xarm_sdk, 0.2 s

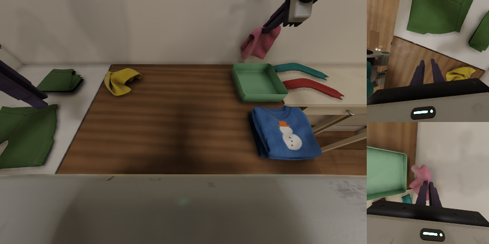R 735 -344 197, 63 0 -78, 78 -1 63, 8. L 363 391 174, 4 0 -100, 87 50 3, 22. Base. Head 0 58. Camera 139 0 423, 53 0 -85, 0 -100 0
right.set_servo_cartesian([734.8, -344.3, 196.9, 140.9, -0.1, 89.6])
right.set_gripper_position(56)
left.set_servo_cartesian([363.2, 391.3, 174.0, 178.1, 0.8, 119.8])
left.set_gripper_position(148)
base.move(0.0, 0.0, 0.0)
head.move(0.1, 58.3)

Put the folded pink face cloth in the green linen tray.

right.set_servo_cartesian([737.2, -344.5, 185.2, 141.1, 0.0, 89.6])
right.set_gripper_position(36)
left.set_servo_cartesian([363.1, 391.2, 174.0, 178.1, 0.8, 119.8])
base.move(-0.3, 0.0, 0.0)
